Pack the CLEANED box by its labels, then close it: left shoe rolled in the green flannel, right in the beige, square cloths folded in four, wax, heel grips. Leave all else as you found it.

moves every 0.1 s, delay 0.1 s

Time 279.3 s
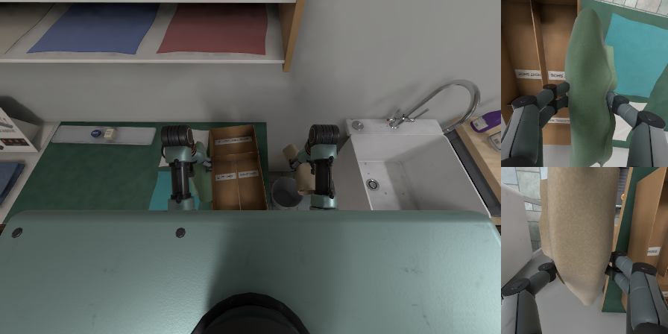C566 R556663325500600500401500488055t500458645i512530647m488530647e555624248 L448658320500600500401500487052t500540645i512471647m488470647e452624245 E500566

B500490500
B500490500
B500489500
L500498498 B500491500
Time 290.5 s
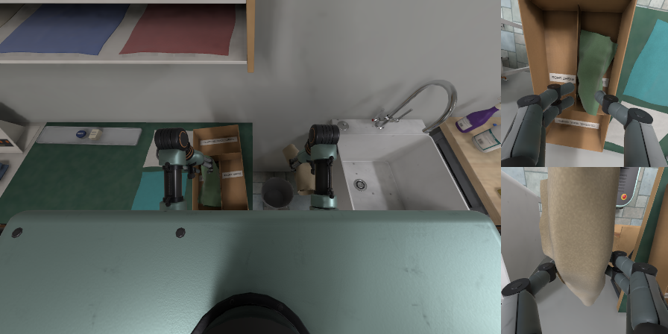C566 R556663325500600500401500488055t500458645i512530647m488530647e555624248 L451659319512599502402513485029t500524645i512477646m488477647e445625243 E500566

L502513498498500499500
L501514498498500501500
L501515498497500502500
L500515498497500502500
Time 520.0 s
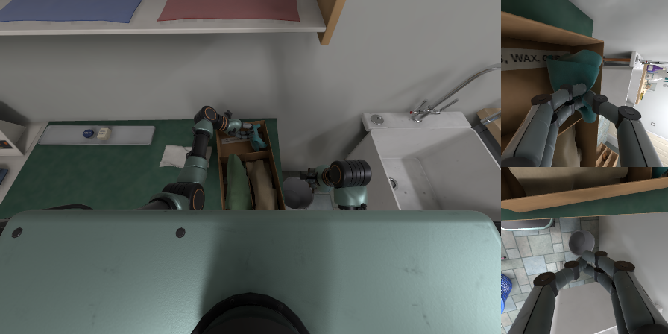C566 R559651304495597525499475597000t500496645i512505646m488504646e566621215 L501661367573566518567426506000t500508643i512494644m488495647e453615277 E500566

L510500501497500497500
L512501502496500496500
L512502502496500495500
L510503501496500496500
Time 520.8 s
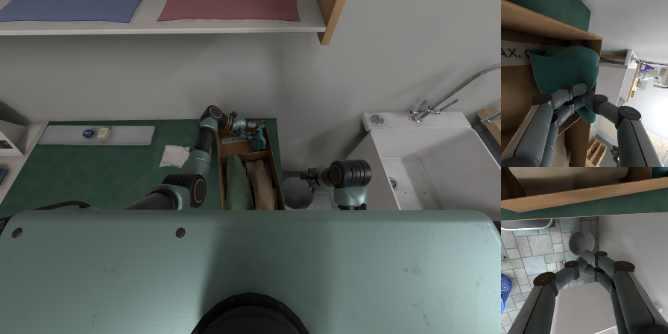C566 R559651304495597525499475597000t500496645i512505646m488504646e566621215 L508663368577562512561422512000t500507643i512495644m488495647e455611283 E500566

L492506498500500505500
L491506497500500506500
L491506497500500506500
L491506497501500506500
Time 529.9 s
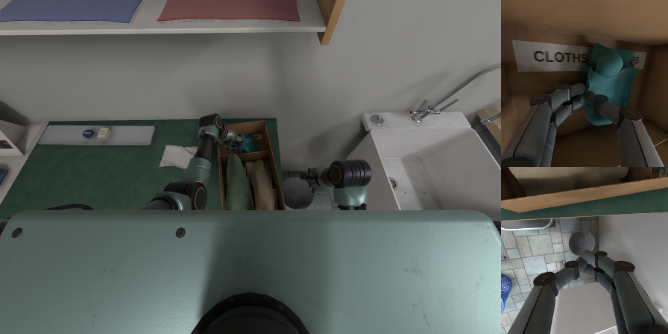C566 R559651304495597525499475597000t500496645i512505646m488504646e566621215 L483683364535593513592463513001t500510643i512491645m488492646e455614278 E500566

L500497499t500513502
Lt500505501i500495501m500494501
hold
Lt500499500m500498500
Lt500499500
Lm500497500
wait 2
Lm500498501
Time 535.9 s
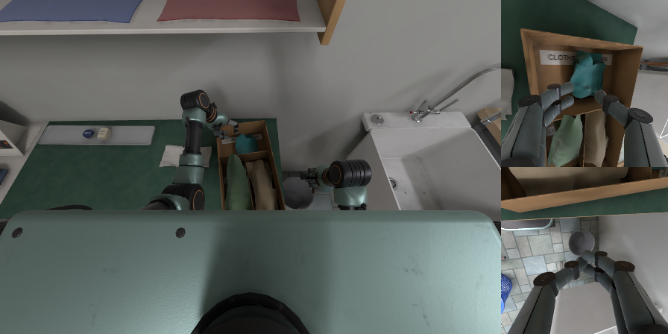C566 R559651304495597525499475597000t500496645i512505646m488504646e566621215 L478654363539591514591460513030t500524645i512477647m488476647e453615277 E500566

hold
hold
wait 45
L498498499501503500500
L496498498502506501500
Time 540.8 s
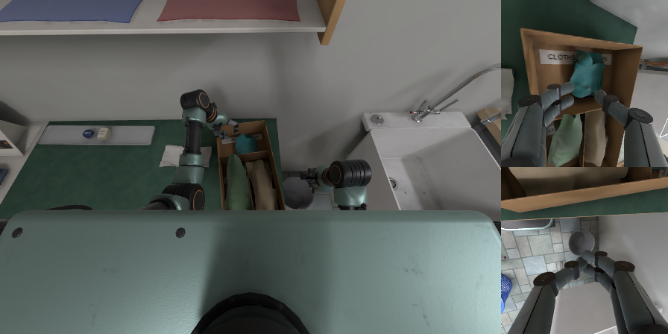C566 R559651304495597525499475597000t500496645i512505646m488504646e566621215 L478654363539591514591460512030t500524645i512477647m488476647e453615277 E500566

L493498498503509502500
L490498497504512503500
L488497497505515503500
L488497497506517504500
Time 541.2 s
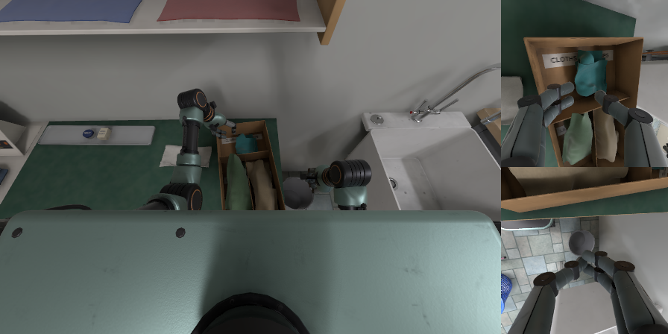C566 R559651304495597525499475597000t500496645i512505646m488504646e566621215 L475653362538592513593462497030t500524645i512477647m488476647e452615277 E500566

L488498497506518504500
L487498497506518504500
L487498496506518504500
L488497496506518504500
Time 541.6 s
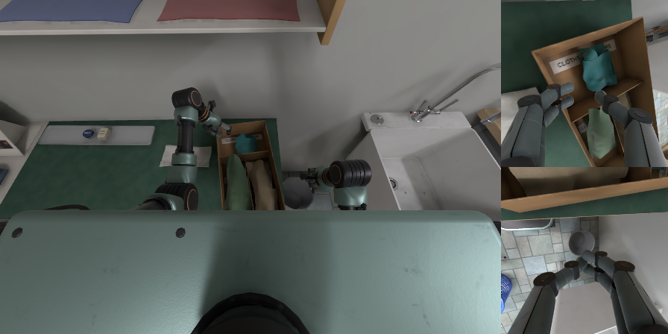C566 R559651304495597525499475597000t500496645i512505646m488504646e566621215 L470653362536593511590469471030t500524645i512477647m488476647e449616277 E500566

L488497496505518504500
L487497497505518504500
L487497497506518504500
L488498497506517504500
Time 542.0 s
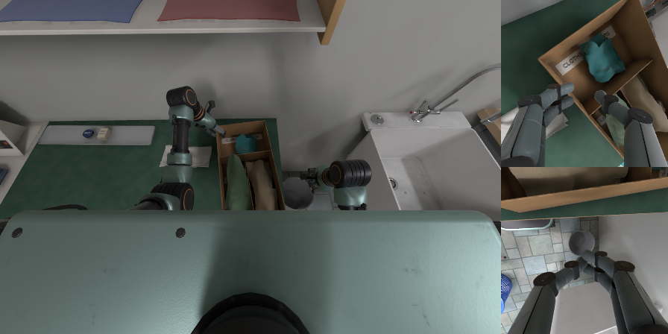C566 R559651304495597525499475597000t500496645i512505646m488504646e566621215 L465652360533594509581477446030t500524645i512477647m488476647e446616277 E500566

L488498496506517504500
L487498496506518504500
L488498496505518504500
L488498496505518504500
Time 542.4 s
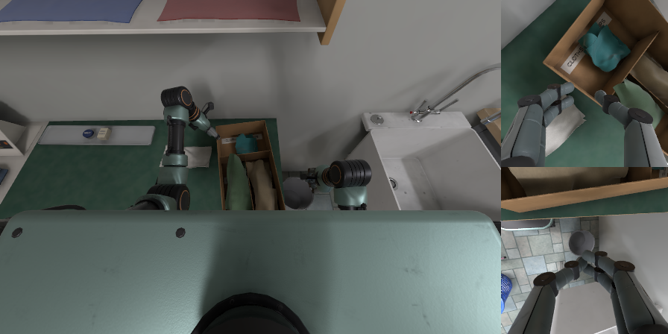C566 R559651304495597525499475597000t500496645i512505646m488504646e566621215 L460652359530595510566487426030t500524645i512477647m488476647e443616277 E500566

L488499496505519504500
L489500496504519504500
L490501496503518504500
L490501496503518504500
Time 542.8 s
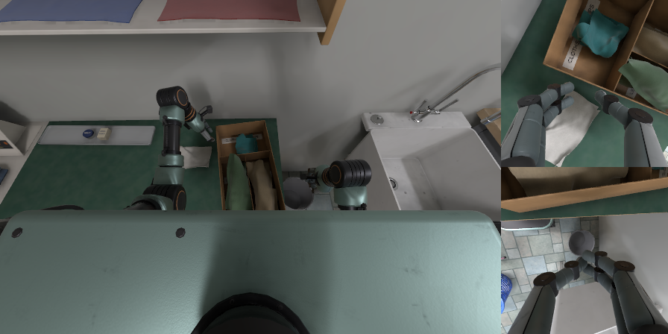C566 R559651304495597525499475597000t500496645i512505646m488504646e566621215 L455652358527596508545495411030t500524645i512477647m488476647e440616276 E500566

L490501496502519504500
L491501496502519504500
L491502496503519504500
L491502495503518504500
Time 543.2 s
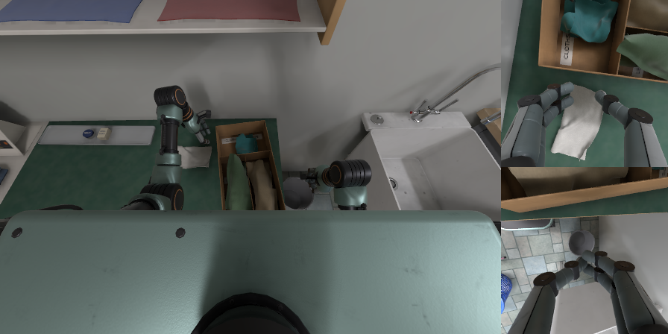C566 R559651304495597525499475597000t500496645i512505646m488504646e566621215 L451653357523597505520500402030t500524645i512477647m488476647e438616277 E500566

L490502495502518504500
L490501495502518504500
L490502496503519503500
L491502496503519503500
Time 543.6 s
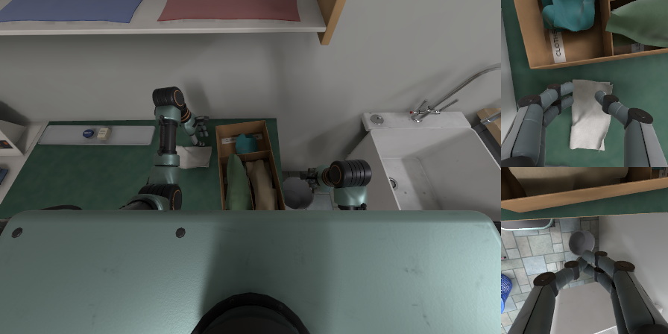C566 R559651304495597525499475597000t500496645i512505646m488504646e566621215 L447654355519598502494504400030t500524645i512477647m488476647e437616277 E500566

L491502496503519504500
L491501496502518504500
L491501495502518504500
L491502495502519504500
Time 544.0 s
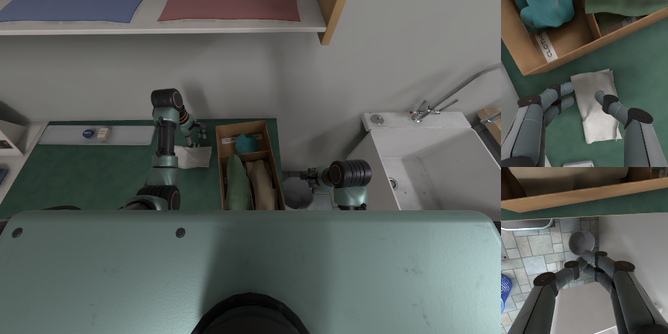C566 R559651304495597525499475597000t500496645i512505646m488504646e566621215 L443655354515599501467506406030t500524645i512477647m488476647e436616276 E500566

L492503495503519504500
L493504496502519503500
L495505497502518503500
L496505497501519503500
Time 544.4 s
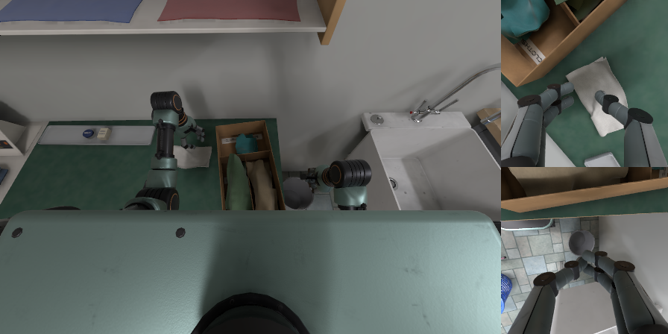C566 R559651304495597525499475597000t500496645i512505646m488504646e566621215 L440657352510599501443507418030t500524645i512477647m488476647e435617274 E500566

L498506497501519502500
L499507498501519502500
L500507498501518502500
L500507497501519502500
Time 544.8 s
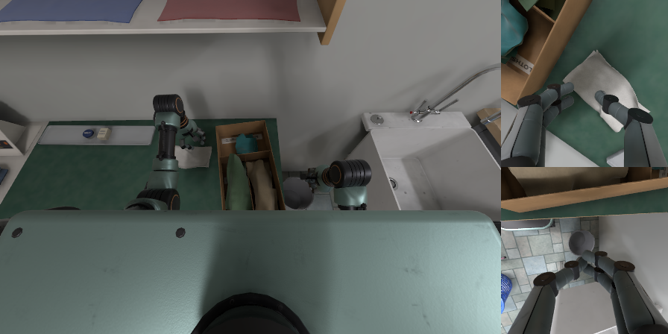C566 R559651304495597525499475597000t500496645i512505646m488504646e566621215 L439660352507600500423506437030t500524645i512477647m488476647e436617274 E500566

L499507497501519502500
L499507498500519502500
L500507498500519502500
L500507498501519502500
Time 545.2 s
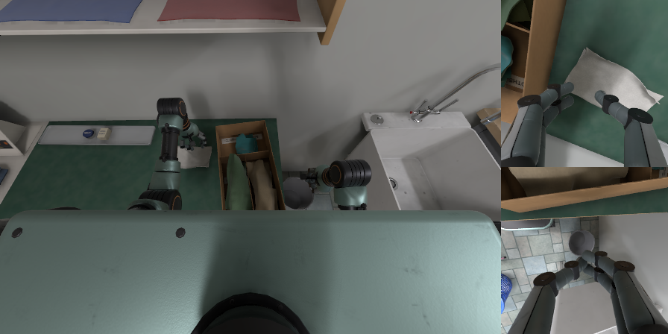C566 R559651304495597525499475597000t500496645i512505646m488504646e566621215 L439663351504600499408504460030t500524645i512477647m488476647e437618273 E500566

L500508497501519502500
L499508497501518502500
L500508498501517502500
L500509498501515501500
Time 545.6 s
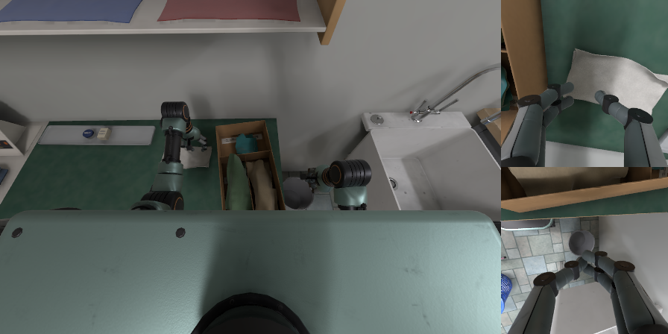C566 R559651304495597525499475597000t500496645i512505646m488504646e566621215 L438667350501600500401501486030t500524645i512477647m488476647e438618272 E500566

L501512498500511501500
L502514498500507501500
L503515499500504500500
L503515499501502500500
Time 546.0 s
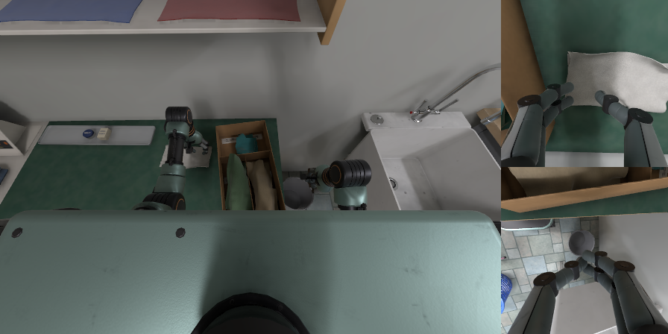C566 R559651304495597525499475597000t500496645i512505646m488504646e566621215 L439672350500600500400500501030t500524645i512477647m488476647e439619271 E500566

L502512499
L502509498
hold
hold
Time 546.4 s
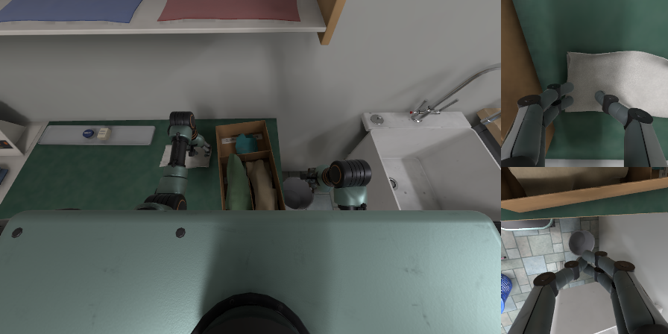C566 R559651304495597525499475597000t500496645i512505646m488504646e566621215 L440677350500600500400500501030t500524645i512477647m488476647e440619270 E500566

hold
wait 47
L502501500
L504503500500501500500
L507506501
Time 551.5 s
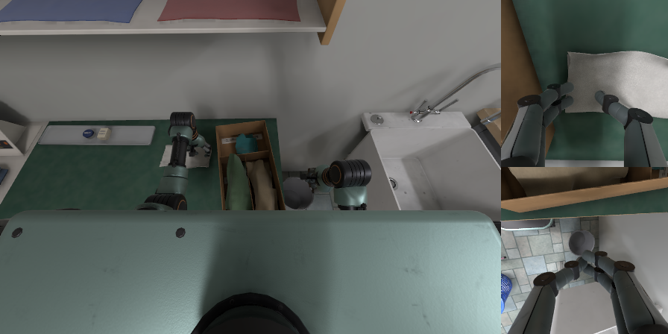C566 R559651304495597525499475597000t500496645i512505646m488504646e566621215 L440677350500600500400500501030t500524645i512477647m488476647e441619270 E500566

L508507501500502500500
L509508502
L507508502
L505509501500501500500
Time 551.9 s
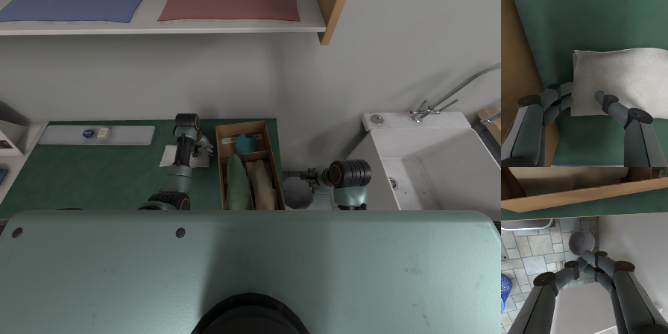C566 R559651304495597525499475597000t500496645i512505646m488504646e566621215 L444681351500600500400500504030t500524645i512477647m488476647e443619271 E500566

L503509500
L501507499
L500507499
L500506499
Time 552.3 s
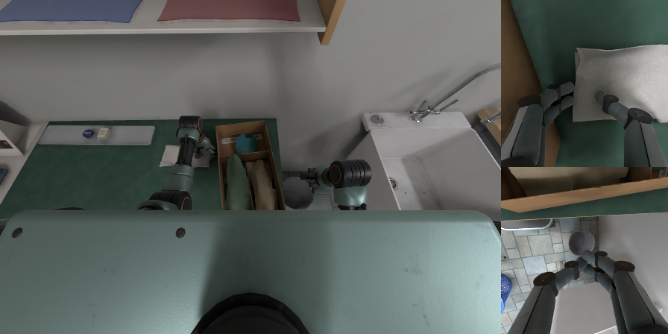C566 R559651304495597525499475597000t500496645i512505646m488504646e566621215 L445684351500600500400500505030t500524645i512477647m488476647e444618272 E500566

L500504499
hold
hold
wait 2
Lt500501501
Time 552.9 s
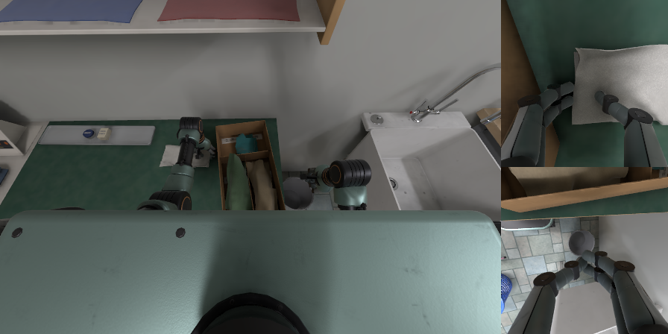C565 R559651305495597525499475597000t500496645i512505646m488504646e566621215 L444685352500600500400500504030t500524645i512477647m488476647e444618273 E500566

Lm500501500
Lm500501499
hold
hold
hold
Lt500502500
hold
hold
hold
Lt500501501
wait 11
Lt500502501
L500502499t500496501i500506500m500504501
L499502499t500495500
Lt500495500i500506500
L499503499t500494500i500506500m500506500
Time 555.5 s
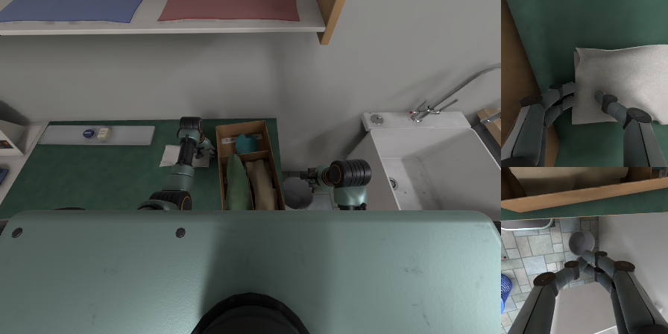C565 R559651305495597525499475597000t500496645i512505646m488504646e566621216 L444685352499600500400499504025t500522646i512481647m488480647e444618273 E500566

Lt500499500i500506500m500506500
L500503499i500506500m500506500
L500503499i500506500m500506500
L499503499i500506500m500506500
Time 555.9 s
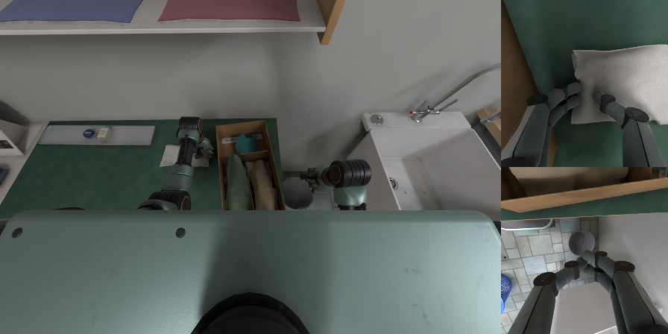C565 R559651305495597525499475597000t500496645i512505646m488504646e566621216 L444685352499600500400499504017t500520646i512487647m488485647e443618273 E500566

L498503499i500507499m500507499
L497503499i500507499m500507499
Li500508499m500506499
L497503499m500505500
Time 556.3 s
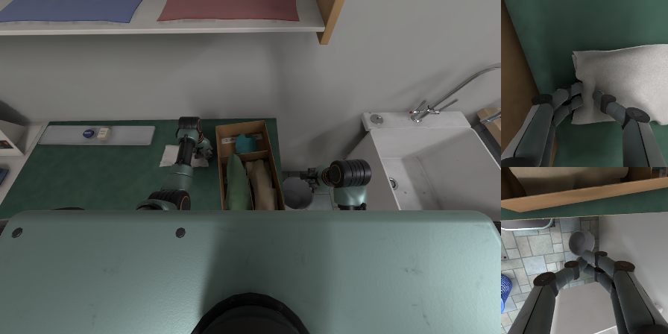C565 R559651305495597525499475597000t500496645i512505646m488504646e566621216 L443685352500600500400500504011t500520645i512492647m488492647e443618273 E500566

Li500501499m500505500
Li500502499m500503500
Lt500491497i500509496m500507496
Lt500482493i500516493m500514492
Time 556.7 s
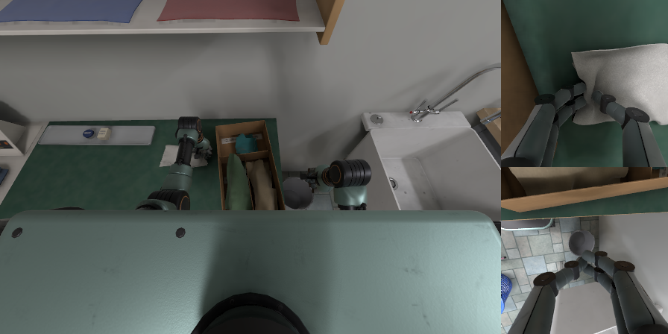C565 R559651305495597525499475597000t500496645i512505646m488504646e566621216 L443685352500600500400500504007t500519645i512494647m488496647e442618273 E500566

Lt500475488i500520489m500518489
L499502498m500515492
Lt500480490i500516492
hold
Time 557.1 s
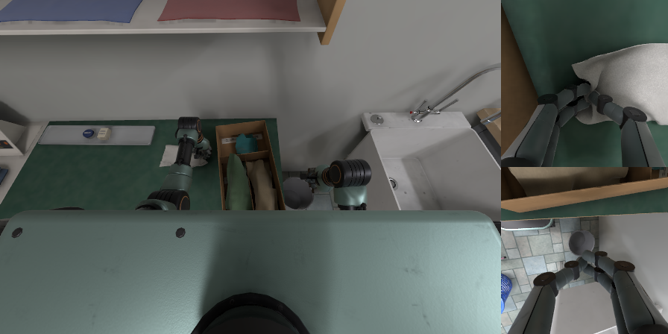C566 R559651304495597525499475597000t500496645i512505646m488504646e566621215 L443686352500600500400500504000t500514643i512500645m488501644e443618273 E500566

hold
Lt500480490
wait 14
L498499498
L497497498500500499500
L495493498500500498500
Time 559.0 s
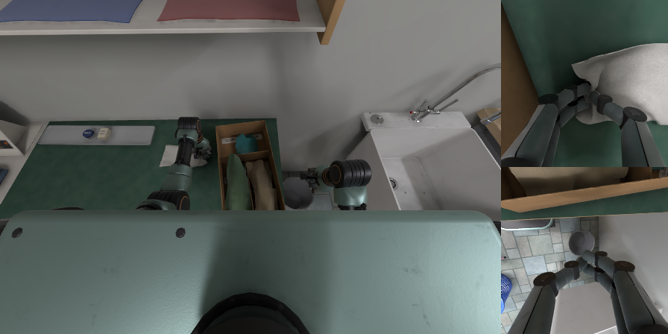C566 R559651304495597525499475597000t500496645i512505646m488504646e566621215 L443686352500600500400500504000t500514643i512500645m488502644e442618273 E500566

L494489498500499497500
L493487499500499497500
L491486499500499496500
L489486500500500495500
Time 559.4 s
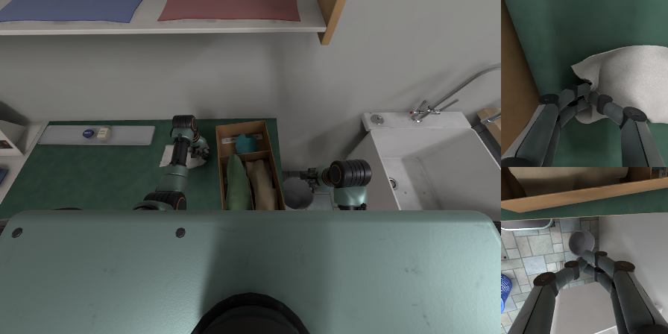C566 R559651304495597525499475597000t500496645i512505646m488504646e566621215 L441682351504600500400504504000t500514643i512501645m488502644e440618272 E500566

L488486500500500494500
L487487500500499494500
L486488499500499494500
L485490499499499493500
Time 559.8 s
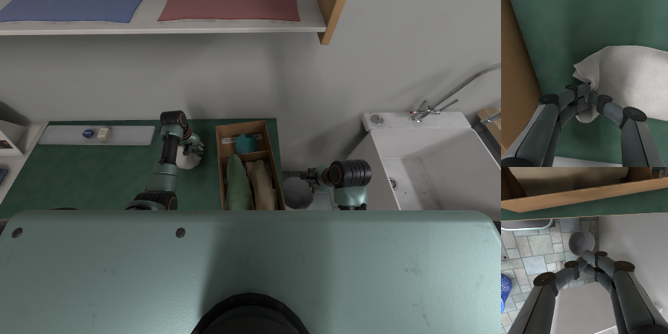C566 R559651304495597525499475597000t500496645i512505646m488504646e566621215 L436677352511599500401511503000t500514643i512501645m488502644e433618272 E500566

L484491499500499493500
L483492499500499492500
L483493499500499492500
L483494499500499492500
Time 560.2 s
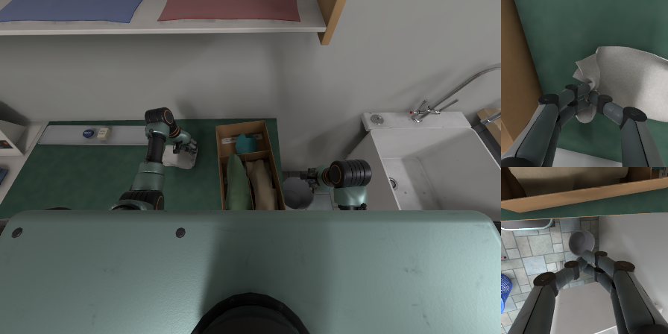C566 R559651304495597525499475597000t500496645i512505646m488504646e566621215 L430673351521598500402521501000t500514643i512501645m488502644e424616272 E500566

L484495499500500493500
L490497499500500496500
L496497500
hold
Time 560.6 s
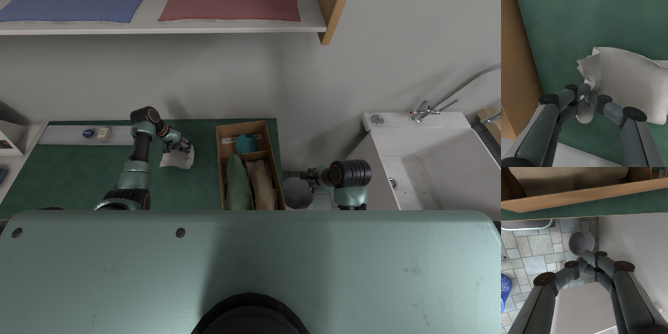C566 R559650304495597525499475597000t500496645i512505646m488504646e567621215 L424672351530595500405530501000t500514643i512501645m488502644e417614272 E500566

hold
hold
hold
hold
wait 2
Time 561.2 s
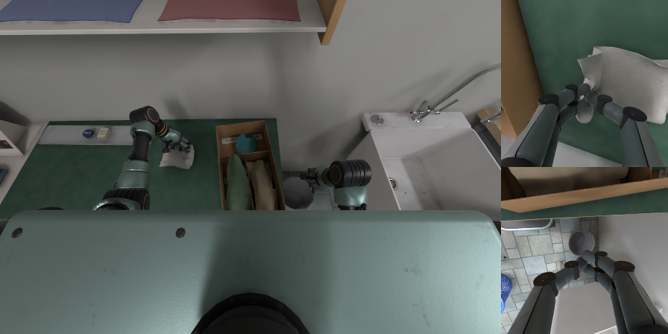C566 R559651304495597525499475597000t500496645i512505646m488504646e566621215 L424672352530595500405530501000t500514643i512501645m488502644e416614273 E500566

hold
hold
hold
Li500516491
hold
L500499499
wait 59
L499499499
L493499499500500497500
L487498499500500495500
L482498499500500494500
L482499499500500494500
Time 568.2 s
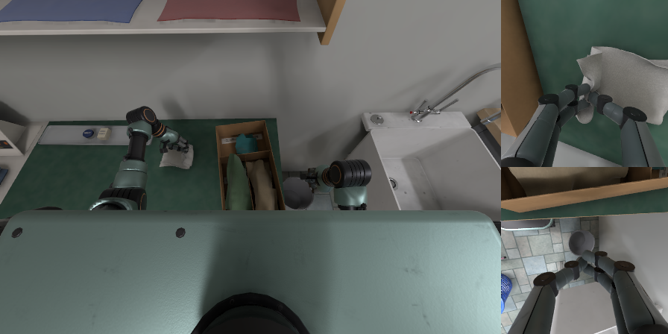C566 R559651304495597525499475597000t500496645i512505646m488504646e566621215 L421671352533594500406533501000t500514643i512501645m488502644e413612273 E500566

L482501499500500494500
L483501499500500495500
L484502499500500496500
L484504499500500496500
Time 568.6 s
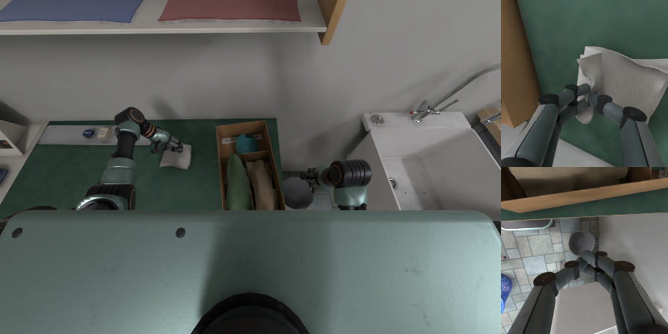C566 R559651304495597525499475597000t500496645i512505646m488504646e567621215 L414672352541591500409541500000t500514643i512500645m488502644e408609275 E500566

L484505499501500496500
L484506499501500497500t500480490
L484506499500500498500
L485506500500500498500
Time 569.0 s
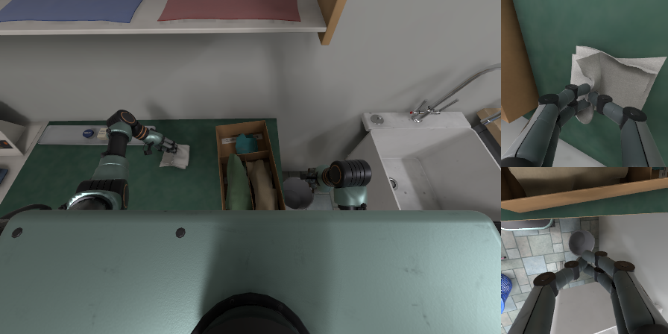C566 R559651304495597525499475597000t500496645i512505646m488504646e567621215 L407674351546589500411546501000t500514643i512500645m488502644e405606277 E500566

L485507500500500498500
L486508499
L488507499500500499500
L490506499
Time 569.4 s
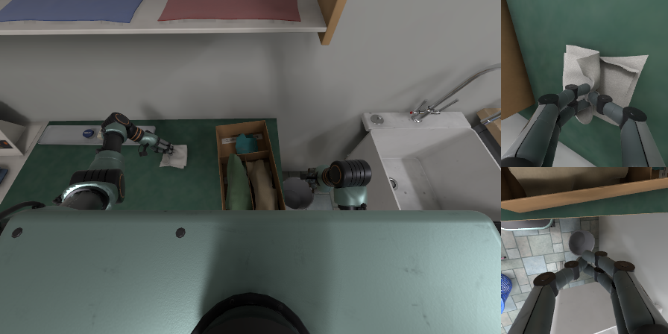C566 R559651304495597525499475597000t500496645i512505646m488504646e567621215 L401678352549587500413549501000t500514643i512500645m488502644e404601283 E500566

L493504499
L495502499500500500500
L498500499
L500499499
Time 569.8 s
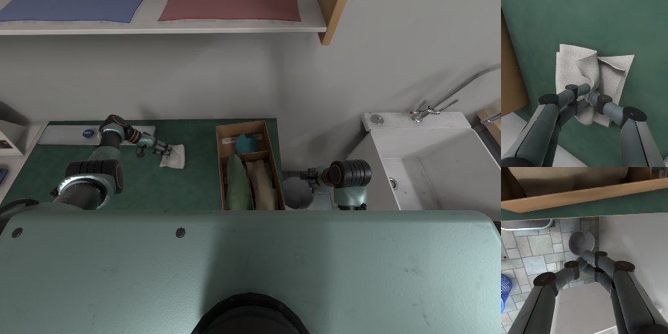C566 R559651304495597525499475597000t500496645i512505646m488504646e567620215 L398680351550587500413550500000t500514643i512500645m488502644e404597287 E500566

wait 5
L501498499
hold
hold
hold
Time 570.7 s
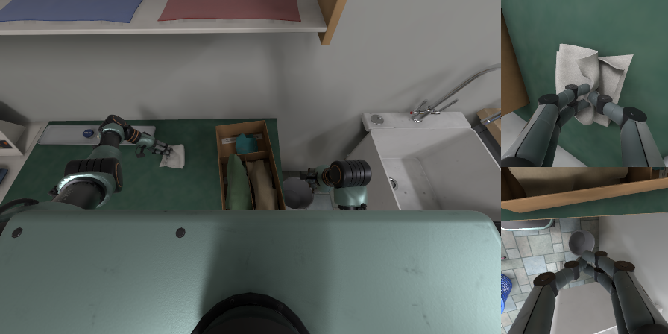C566 R559651304495597525499475597000t500496645i512505646m488504646e567621215 L398680352550587500413550500000t500514643i512500645m488502644e404597288 E500566

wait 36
L501499499500500501500
L501500499500500503500
L501500499500500506500
L500500499500500508500
L500500499501500507500
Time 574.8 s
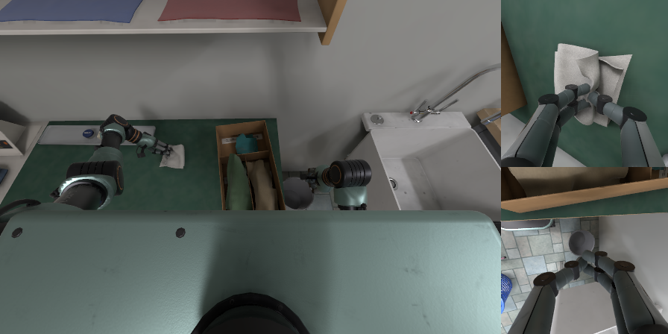C566 R559651304495597525499475597000t500496645i512505646m488504646e567620215 L398680352546589499411546500000t500514643i512500645m488502644e404599285 E500566

L501500499501500505500
L501499499
hold
hold
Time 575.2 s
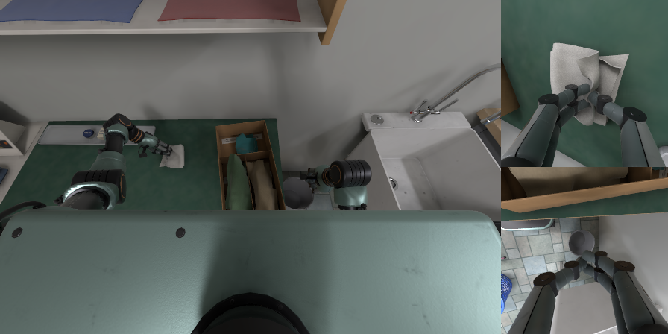C566 R559651304495597525499475597000t500496645i512505646m488504646e567621215 L397681352539592500408539501000t500514643i512500645m488502644e404602282 E500566

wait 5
Li500515492m500513493
Lt500489495i500504496m500502497
Lt500504501i500485501m500483502
Lt500514502i500479501m500478502
Lt500518502i500473501m500472502
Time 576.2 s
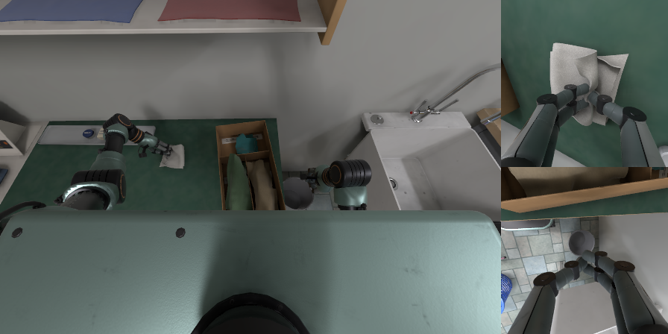C566 R559651304495597525499475597000t500496645i512505646m488504646e567621215 L397681352539592500408539501000t500513643i512497645m488498644e404602282 E500566

Lt500513501i500481501
Lt500505501i500490501m500490501
hold
Li500499500
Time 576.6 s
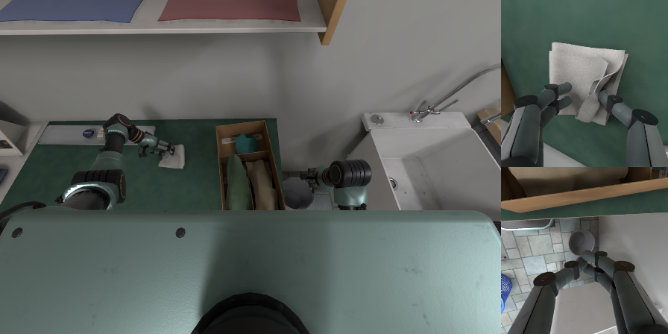C566 R559651304495597525499475597000t500496645i512505646m488504646e567621215 L397681352539592500408539501040t500530645i512473646m488472646e404602282 E500566

hold
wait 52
L501499500500500503500
L501500502500500506500
L502500503500500509500
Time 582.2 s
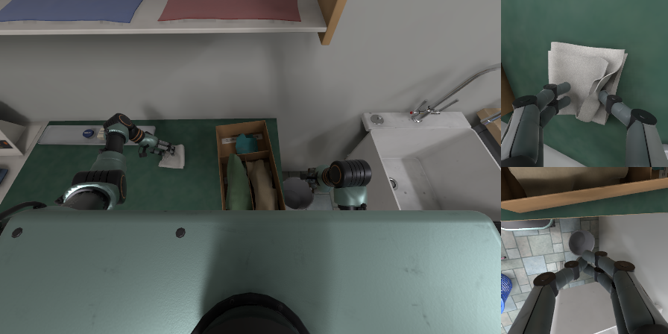C566 R559651304495597525499475597000t500496645i512505646m488504646e567621215 L397681352537593500407537501040t500529646i512472647m488472647e405602282 E500566

L502500504500500511500
L502501505500500513500
L502501506500500513500
L501501506500500512500
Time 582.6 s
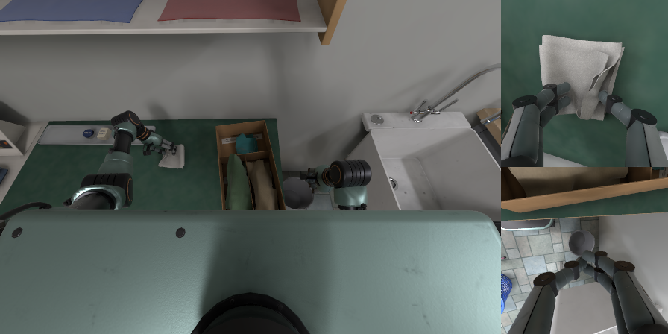C566 R559651304495597525499475597000t500496645i512505646m488504646e567621215 L397682354522598500402522501040t500529646i512472647m488472647e408605281 E500566

L499501505501501511500
L495500503501501508500
L492500500500500505500
L490499499
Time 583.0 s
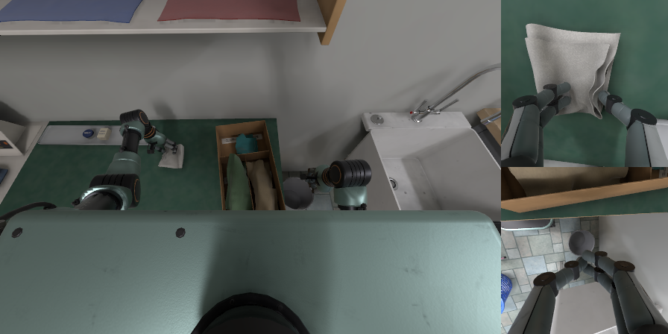C566 R559651304495597525499475597000t500496645i512505646m488504646e566621215 L396683356508600500400508502040t500529646i512472647m488472647e411607281 E500566

L489500499500500502500
L488499499
L489499500
L489499500500500501500
